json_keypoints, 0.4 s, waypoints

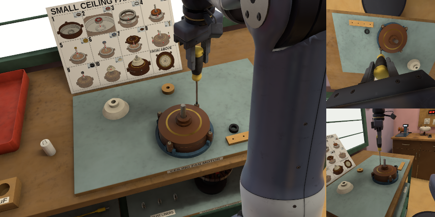R 472 -155 234, 1 0 -100, -6 100 -1, 33. Base. Camera 22 190 674, 61 -31 -73, -53 -84 -8
{"arm": {"points": [471.0, -154.4, 354.3, 473.2, -181.6, 234.5, 470.1, -128.4, 234.2]}, "base": [0.0, 0.0, 0.000]}

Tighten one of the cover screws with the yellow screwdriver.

{"arm": {"points": [471.6, -152.5, 352.9, 454.9, -166.6, 232.9, 489.7, -139.7, 233.0]}}
